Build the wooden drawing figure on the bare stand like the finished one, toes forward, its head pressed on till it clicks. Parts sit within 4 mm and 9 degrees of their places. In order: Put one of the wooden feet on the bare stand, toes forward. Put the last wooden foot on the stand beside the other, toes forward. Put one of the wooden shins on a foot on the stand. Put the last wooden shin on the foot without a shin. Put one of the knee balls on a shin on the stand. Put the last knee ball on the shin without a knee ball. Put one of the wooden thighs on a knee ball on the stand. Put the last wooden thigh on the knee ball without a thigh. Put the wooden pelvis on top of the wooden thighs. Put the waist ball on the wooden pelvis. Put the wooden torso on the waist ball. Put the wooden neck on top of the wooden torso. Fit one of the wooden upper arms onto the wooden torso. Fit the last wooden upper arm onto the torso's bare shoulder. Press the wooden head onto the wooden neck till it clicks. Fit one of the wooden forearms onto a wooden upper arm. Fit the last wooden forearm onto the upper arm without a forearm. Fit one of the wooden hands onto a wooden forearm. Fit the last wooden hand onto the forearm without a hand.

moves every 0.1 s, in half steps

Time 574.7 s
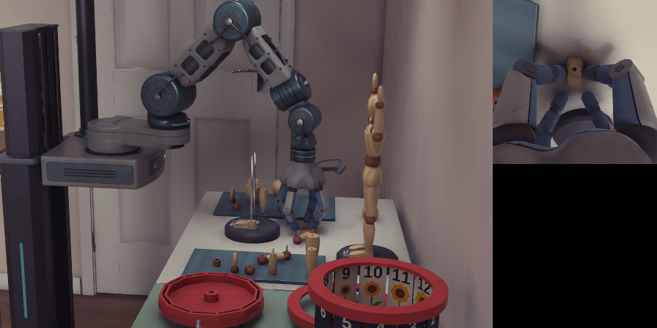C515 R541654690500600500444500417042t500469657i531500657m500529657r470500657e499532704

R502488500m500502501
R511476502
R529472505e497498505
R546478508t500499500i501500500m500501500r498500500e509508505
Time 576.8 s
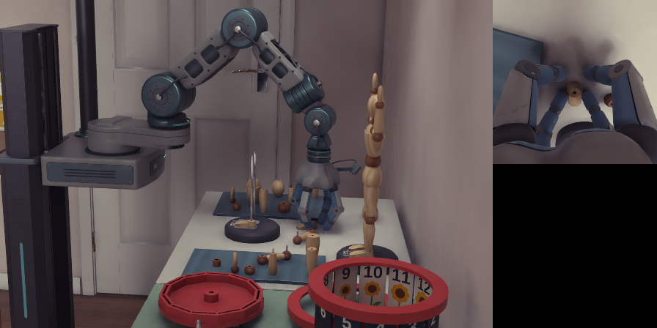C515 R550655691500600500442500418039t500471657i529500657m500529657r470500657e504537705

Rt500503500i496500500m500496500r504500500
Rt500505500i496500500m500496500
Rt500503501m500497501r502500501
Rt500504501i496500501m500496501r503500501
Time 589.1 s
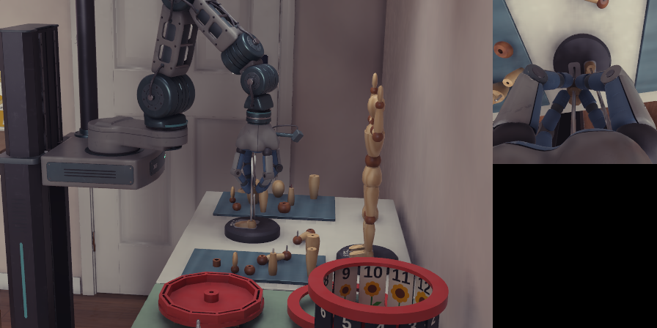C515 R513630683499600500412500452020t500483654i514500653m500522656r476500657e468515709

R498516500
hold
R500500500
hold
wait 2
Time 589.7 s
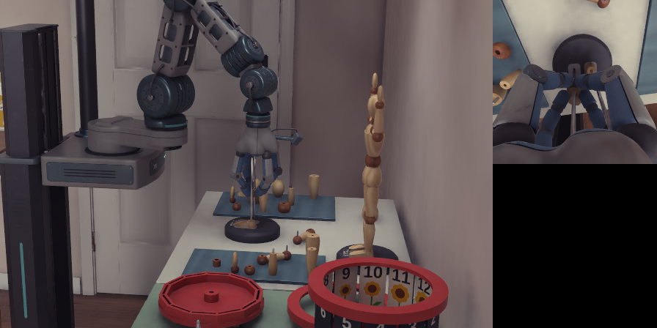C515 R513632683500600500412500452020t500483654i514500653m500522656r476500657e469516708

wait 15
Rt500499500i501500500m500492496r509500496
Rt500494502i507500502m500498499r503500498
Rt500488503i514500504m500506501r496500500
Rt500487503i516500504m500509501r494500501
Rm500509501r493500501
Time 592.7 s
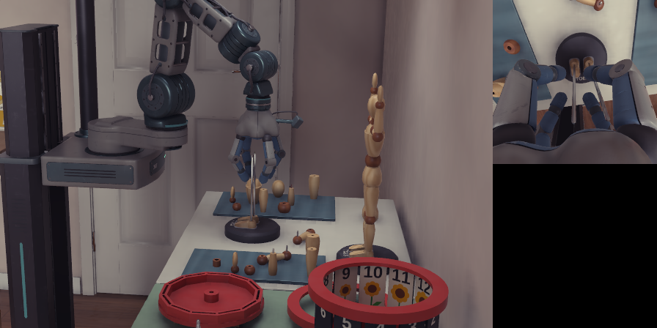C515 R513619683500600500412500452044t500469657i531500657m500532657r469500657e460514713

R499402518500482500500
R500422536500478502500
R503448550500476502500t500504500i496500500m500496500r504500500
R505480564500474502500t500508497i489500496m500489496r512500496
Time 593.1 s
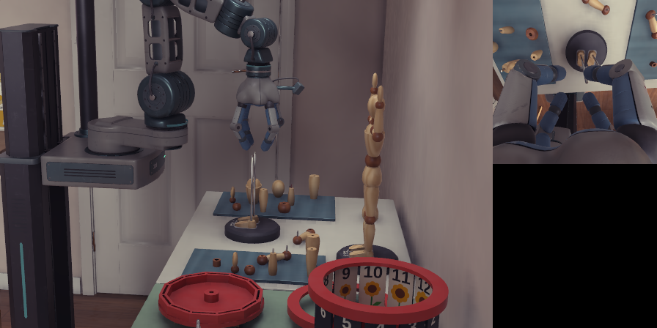C515 R513602690500600499420500440043t500469657i531500657m500531657r469500657e451514719

R508508572502472502500t500503500i497500500m500496500r504500500
R511542577502468502500t500509497i487500495m500487495r513500495
R513566575500466500500t500516493i476500488m500476488r524500488
R514584567500464500500t500503499i496500499m500496499r504500499
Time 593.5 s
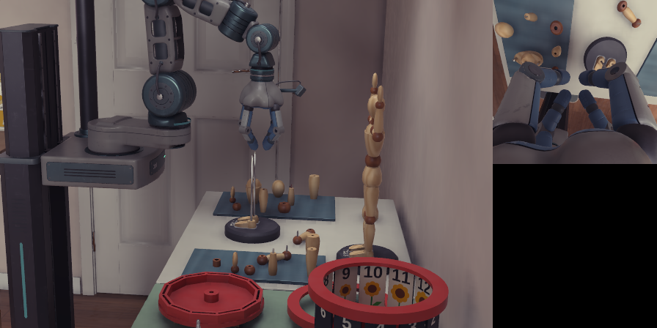C515 R515610705500600500436500423018t500480654i517500653m500517653r483500653e452514722

R512592557502464500500t500492504i510500505m500510505r490500505
R510598543502468498500t500488505
R507594531500474498500t500493503
R505574517500484498500
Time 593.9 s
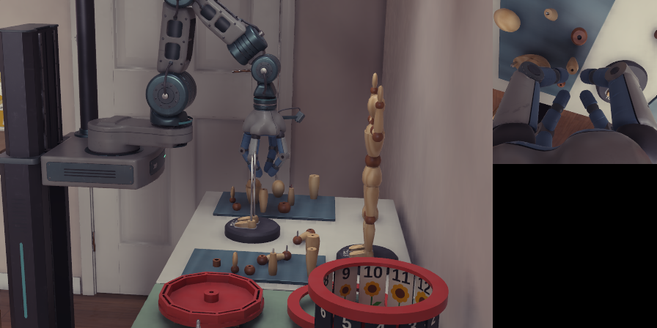C515 R517630715499600500455499411033t500474657i525500657m500526657r475500657e467514722

R503548506r498500500
R500522500i501500500
hold
hold
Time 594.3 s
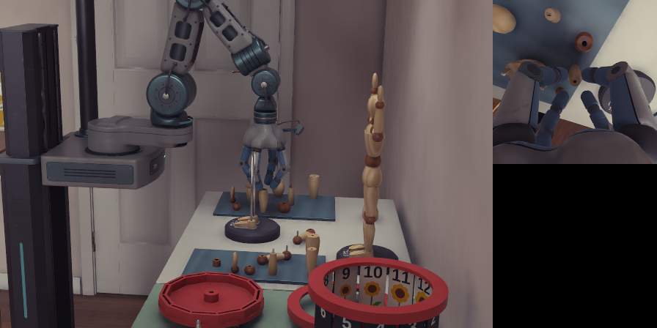C515 R518636716500600500458500409035t500473658i527500658m500527658r473500657e472515722

R500500498
R500502498
R500510500
R500516500
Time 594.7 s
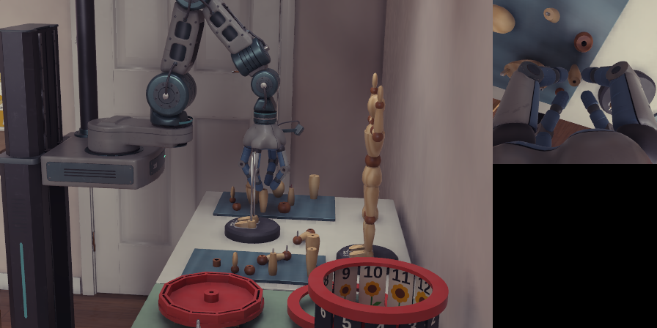C515 R518637716500600500458500409035t500473658i527500658m500527658r473500657e473515722

R500520500
R500520500
R500514500
hold
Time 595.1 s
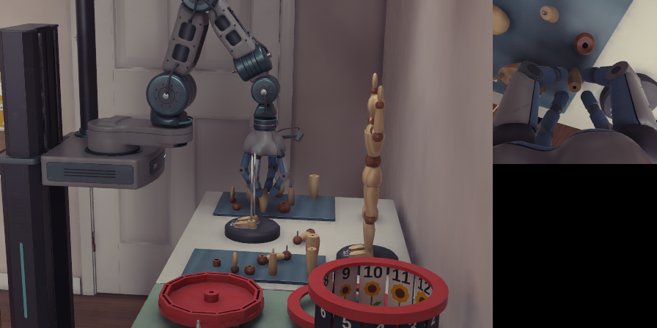C515 R518641716500600500458500409035t500473658i527500658m500527658r473500657e477517721

hold
Rt500505500i495500500m500495500r505500500
hold
Rt500505500i495500500m500494500
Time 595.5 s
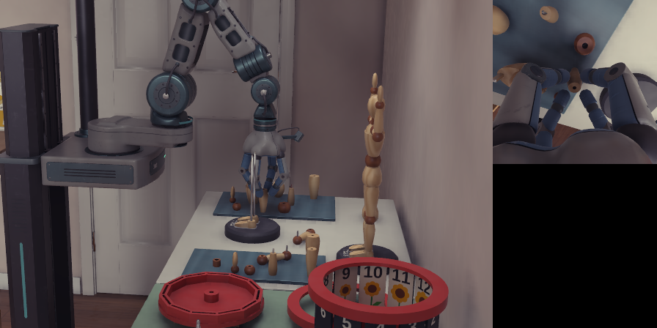C515 R518641716500600500458500409028t500477658i524500658m500523658r476500657e477517721

Rt500505500i495500500m500494500r505500500
Rt500505500i495500500m500494500r505500500
Rt500505500i495500500m500494500r505500500
Rt500506500i495500500m500494500r505500500
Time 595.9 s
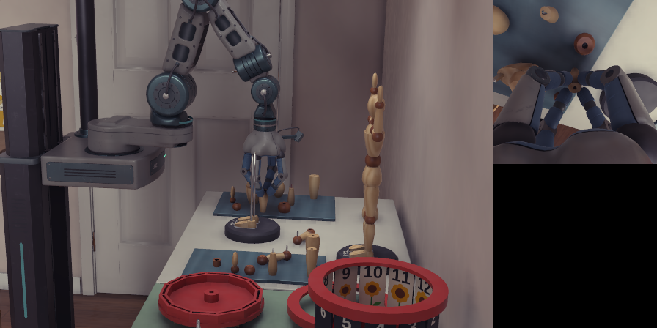C515 R518641716500600500458500409017t500482658i519500658m500518658r481500658e477517721

Rt500501500i495500500m500499500r505500500
Rt500503499i497500499m500496498r502500499
Rt500505497i493500496m500491495r507500496
Rt500509495i489500493m500486493r511500494
Rt500509495i488500493m500486493r512500494
hold
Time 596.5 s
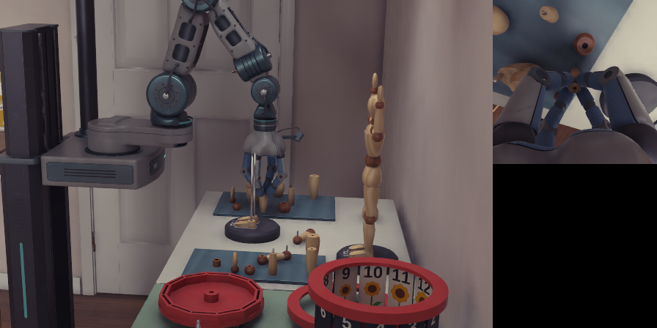C515 R518641716500600500458500409015t500483657i517500657m500517658r483500657e477517721

hold
R500484500
R500466498500496500500
R503444493500484500500
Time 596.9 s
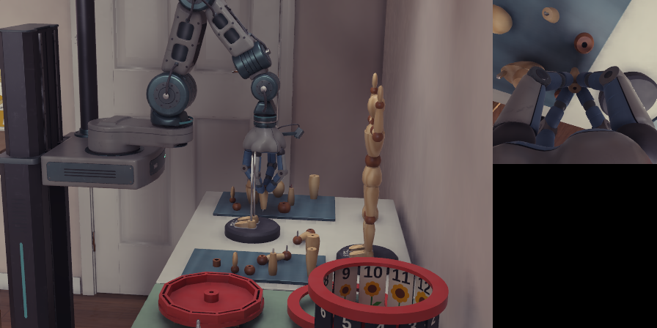C515 R518638716500600500459500409015t500483657i517500657m500517658r483500657e474516722

R506430487500470500500e441490488
R509424480500464502500
R510426474500462502500
R511428470500462500500
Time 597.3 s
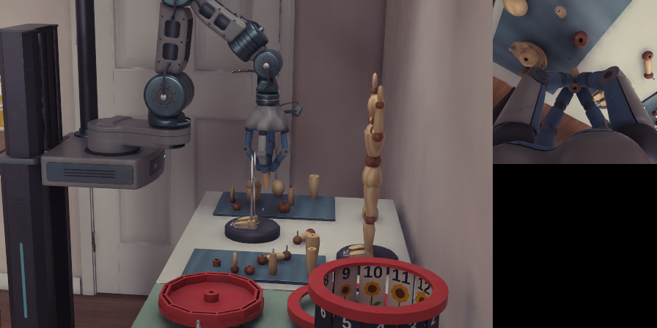C515 R519622712500600500481500402015t500483657i517500657m500517658r483500657e462514719

R510430464500462500500
R507432458500462502500
R505434457500460502500
R502436455500460500500
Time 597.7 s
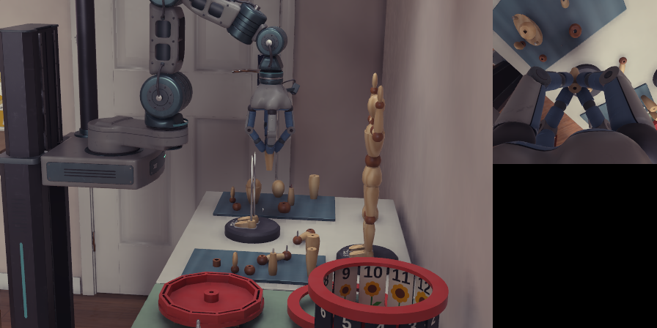C515 R521610705500600500506500400015t500483657i517500657m500517658r483500657e456514716

R496438452500462500500
R491442447500464502500
R484446444500462502500
R474456444500462500500
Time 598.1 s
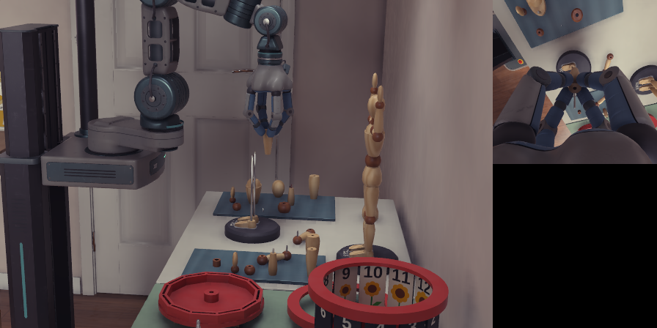C515 R519595693500600500537500407015t500483657i517500657m500517658r483500657e451514712

R466466445500464500500
R466482457500472500500
R475498472500480500500
R486504488
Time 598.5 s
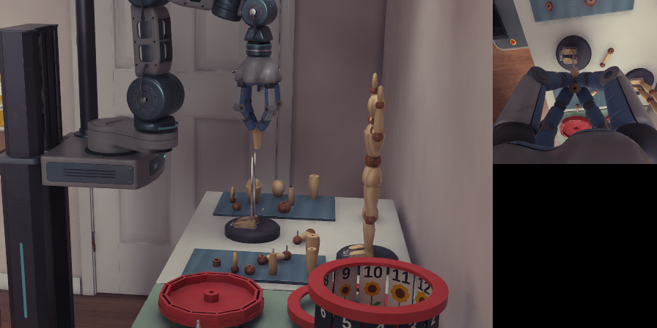C515 R512591684501600501556500417015t500483657i517500657m500517658r483500657e445514709

R495502497498498502500
R500500500
hold
R500500500500500500500
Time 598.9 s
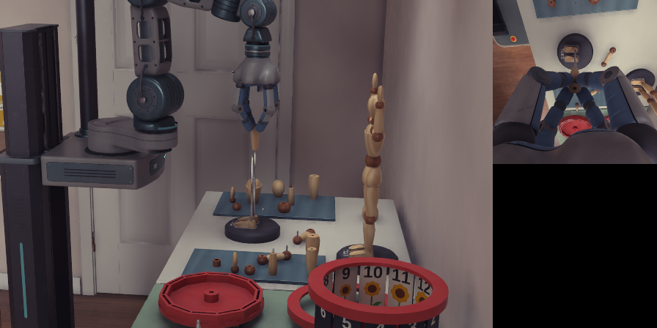C515 R511591683500600500557500418015t500483657i517500657m500517658r483500657e445514709

R500504500i489501495m500486493r512501494
R500508498
R500512498
R500516500
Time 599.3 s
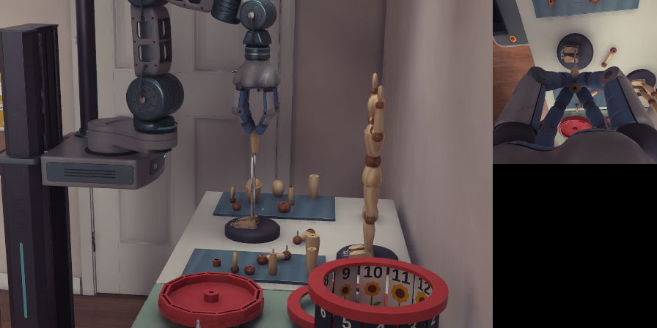C515 R511593683500600500557500418015t500483657i517500657m500517658r483500657e446514709

R500530500
R500546500
R500568500
R500584500
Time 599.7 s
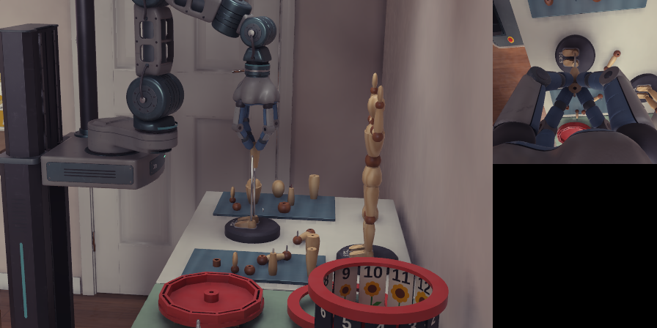C515 R511605683499600500557500418015t500483657i517500657m500517658r483500657e448514708

R500594500
R500598500
R500594500
R500584500
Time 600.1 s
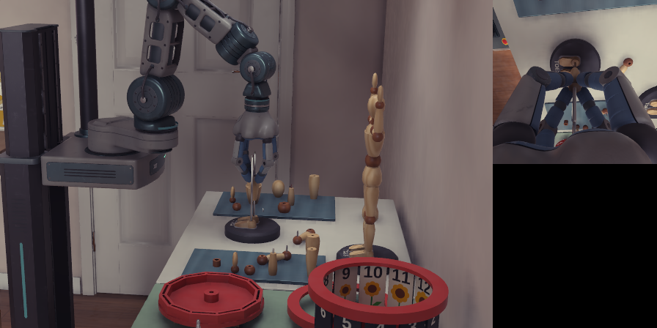C515 R511625683499600500557501418015t500483657i517500657m500517658r483500657e458514704

R500560500
R498538500
R498516500
hold
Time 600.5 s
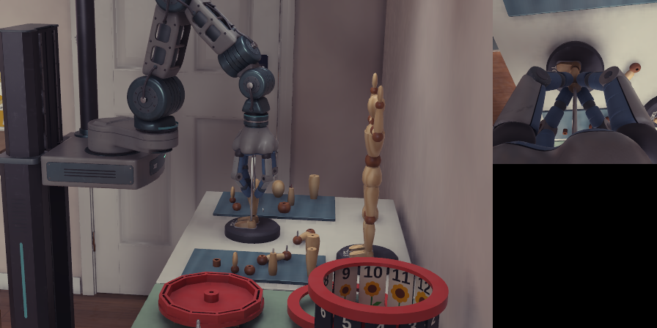C515 R511632683500600500557500418015t500483657i517500657m500517658r483500657e464516702

R500500500
hold
Rt500506498i492501496m500489495r509501496
Rt500502500i497500499m500496499r503500499
Rt500499500i501500500m500501500r499500500
Rt500497500i503500500m500503500r497500500
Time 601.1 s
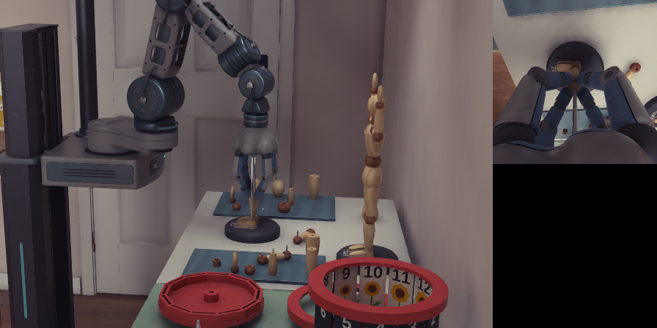C515 R511632683500600500557500418016t500482658i518500658m500518658r482500658e464516702

Rt500495499i505500499m500505499r495500499
Rt500492499i508500499m500508499r492500499
Rt500494500i506500500r494500500
Rt500497500m500504500
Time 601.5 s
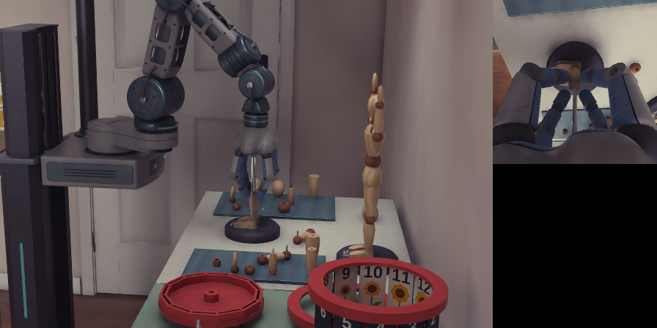C515 R511632683500600500557500418030t500475657i524500657m500524657r476500657e464516702

hold
hold
R500484500
R500462500e468494504
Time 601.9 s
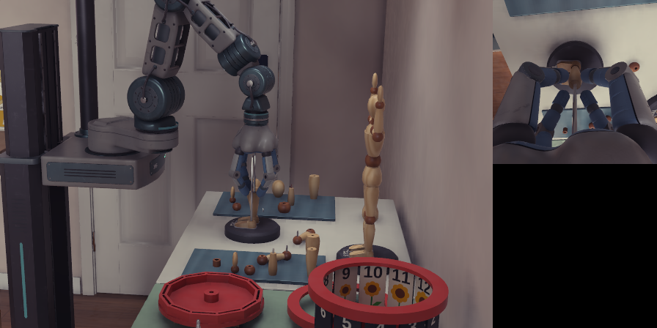C515 R511630683500600500557500418032t500475657i525500657m500526658r475500657e464515702

R500432500
R500408498
R502398498
R503404495
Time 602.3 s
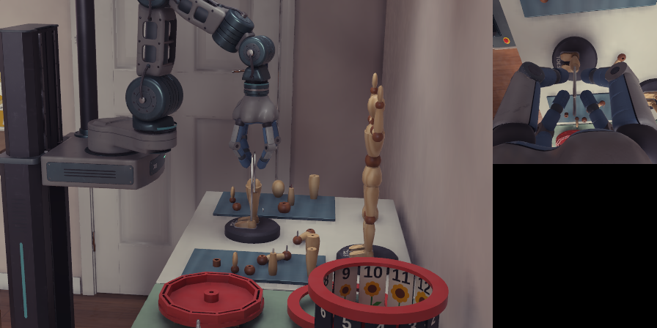C515 R511611683500600500557500418032t500475657i525500657m500526658r475500657e452514706

R513422481500498500500
R524440463500496500500
R536462439500494502500
R546480417500490502500t500498500i502500500m500502500r498500500
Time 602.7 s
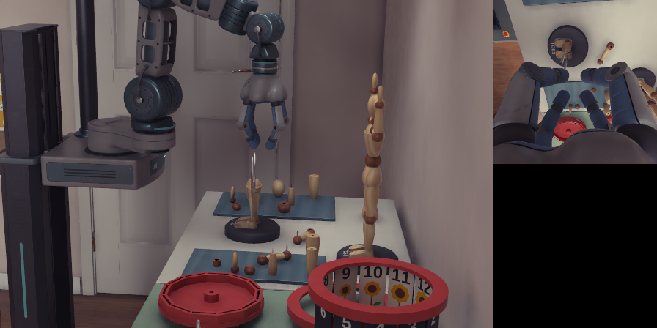C515 R517599674500600500560500420032t500475657i525500657m500526658r475500657e453514704

R550502404500488500500
R549518400500488500500
R546530401500488500500
R544538401500488498500
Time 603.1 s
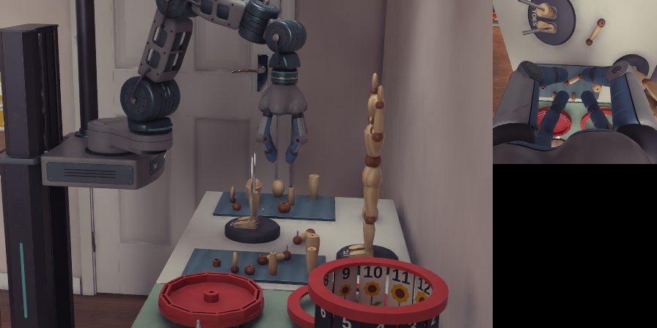C515 R527603653499600501567501426036t500473657i527500657m500527658r473500657e467519691

R540546404498488498500
R536552404498488498500
R534558407498488498500
R533560409498490498500
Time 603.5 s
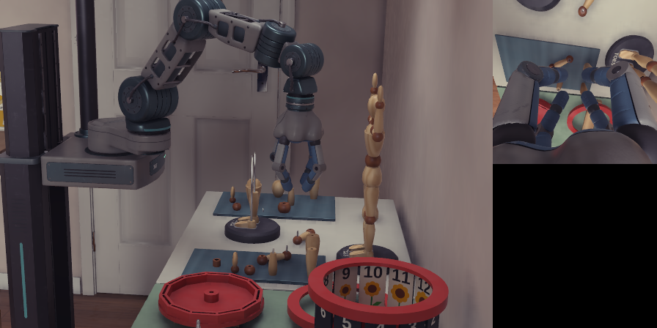C515 R535614633499600501573501432036t500473657i527500657m500528658r473500657e479530677

R531564411498490498500
R528568414498492498500
R524574417
R520574427500498498500
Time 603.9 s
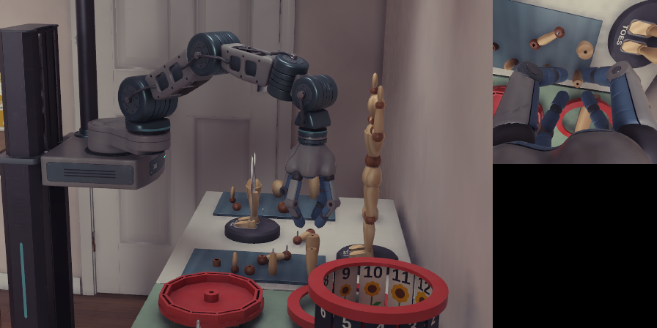C515 R540629615499600501576501435036t500473657i527500657m500528658r473500657e488548665

R514562451
R509546472
R504522489
R504508497498500498500
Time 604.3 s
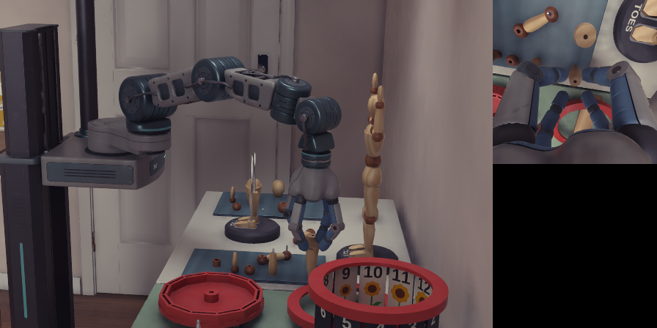C515 R541637610500600501577501436036t500473657i527500657m500528658r473500657e490561659

hold
hold
R500508500
R498518500
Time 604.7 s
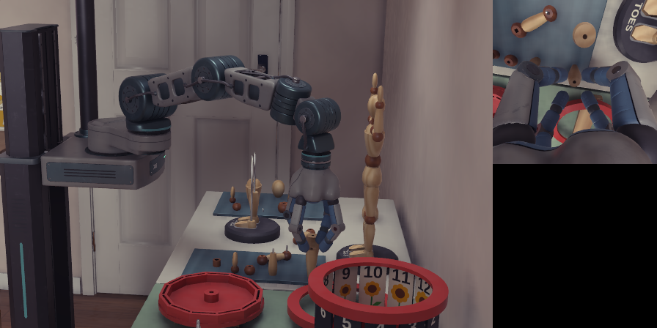C515 R541638610500600500577500436036t500473657i527500657m500528658r473500657e490561659

R498522500
R500520500
R500512500
R500504500
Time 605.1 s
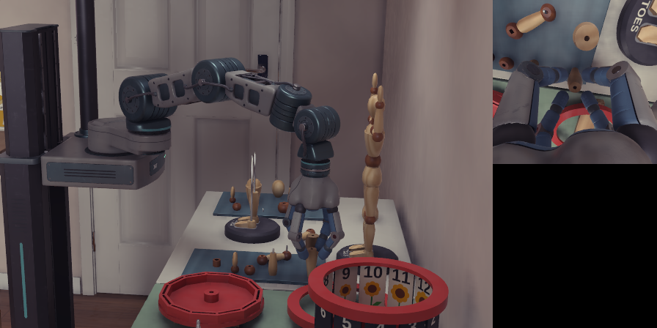C515 R541641610500600500577500436036t500473657i527500657m500528658r473500657e491562659

hold
Rt500505500i496500500m500495500r504500500
hold
Ri496500500m500495500r504500500
Rt500505500i496500500m500495500r504500500
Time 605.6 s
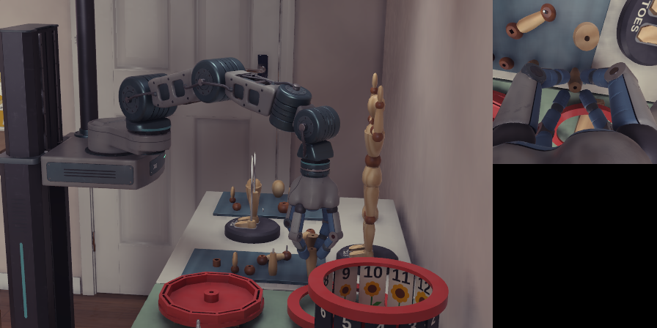C515 R541641610500600500576500436027t500477657i524500657m500523658r476500657e491562659

Rt500505500i496500500m500495500r504500500
Rt500505500i496500500m500495500r504500500
Rt500505500i496500500m500495500r505500500
Rt500505500i496500500m500494500
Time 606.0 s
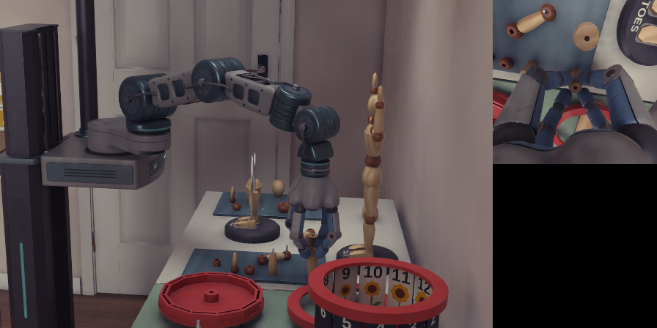C515 R541641610500600500576500436018t500482658i520500657m500519658r481500657e491562659

Rt500499500i495500500m500500499r505500500
Rt500499499i501500500m500500499r505500500
Rt500505498i496500498m500493497r504500498
Rt500509497i491500495m500488495r508500495
